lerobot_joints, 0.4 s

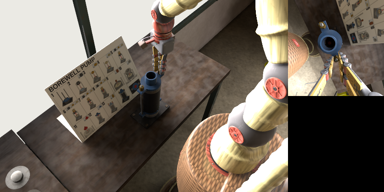R joints 23 -5 33 110 0 42 94, 426 -169 264, 0 0 -100, 89 -47 -1, 16. Torso joints 252. Base. Camera 82 470 1060, 33 -49 -81, -84 -55 -1
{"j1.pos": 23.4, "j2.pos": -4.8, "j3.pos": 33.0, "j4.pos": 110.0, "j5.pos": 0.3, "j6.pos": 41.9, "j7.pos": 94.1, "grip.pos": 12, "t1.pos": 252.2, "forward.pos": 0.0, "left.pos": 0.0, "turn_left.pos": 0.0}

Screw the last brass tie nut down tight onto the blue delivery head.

{"j1.pos": 23.4, "j2.pos": -4.9, "j3.pos": 33.1, "j4.pos": 110.2, "j5.pos": 0.2, "j6.pos": 41.5, "j7.pos": 146.3, "grip.pos": 0, "t1.pos": 252.2, "forward.pos": 0.0, "left.pos": -0.1, "turn_left.pos": 0.0}
